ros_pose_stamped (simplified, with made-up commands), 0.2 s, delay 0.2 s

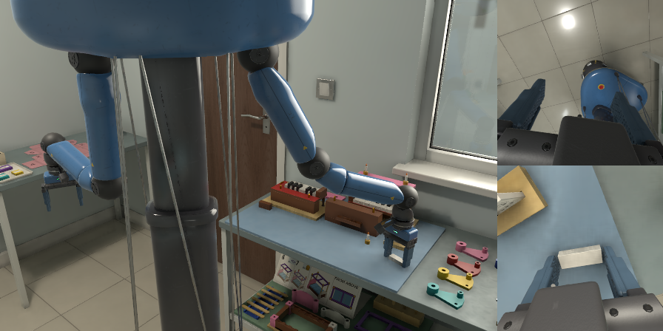R 63 -673 756, 1 0 -100, -89 -47 -1, 64. L 310 440 899, 0 0 -100, 30 -95 0, 94. Base. Camera -1088 -81 1563, 93 -8 -37, -9 -100 -1
right_pose: {position: {x: 0.0634, y: -0.6735, z: 0.7557}, orientation: {x: -0.856, y: 0.517, z: -0.002, w: 0.003}}
right_gripper: {position: 0.0641}
left_pose: {position: {x: 0.3099, y: 0.4400, z: 0.8988}, orientation: {x: 0.989, y: 0.150, z: 0.000, w: 0.000}}
left_gripper: {position: 0.0940}
base: {forward: 0.0000, left: 0.0000, turn_left: 0.000}

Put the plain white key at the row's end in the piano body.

right_pose: {position: {x: 0.0635, y: -0.6735, z: 0.7553}, orientation: {x: -0.858, y: 0.513, z: -0.002, w: 0.003}}
right_gripper: {position: 0.0481}
left_pose: {position: {x: 0.3099, y: 0.4399, z: 0.8989}, orientation: {x: 0.989, y: 0.150, z: 0.000, w: 0.000}}
base: {forward: -0.0001, left: -0.0001, turn_left: 0.000}
